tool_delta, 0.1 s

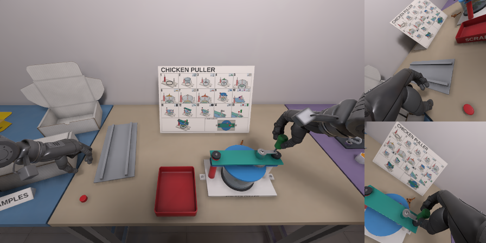R 288 336 299, -3 100 5, 0 -5 100, 15, tips 15 32 124, 23 62 125, 7 63 125, -10 43 56, -22 41 51. L -354 471 307, 3 100 4, -57 5 -82, 31, tips 15 -24 124, 23 -70 125, 6 -70 125, -10 -40 66, -22 -39 60. Base. Camera 546, 0 66 75, 100 0 0

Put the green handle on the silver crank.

R500501502500502500485t500510497i499496499m500494498r500500500l501499501 L500500500500500500499t500500500i500500500m500500500r500500500l500500500 B500500500
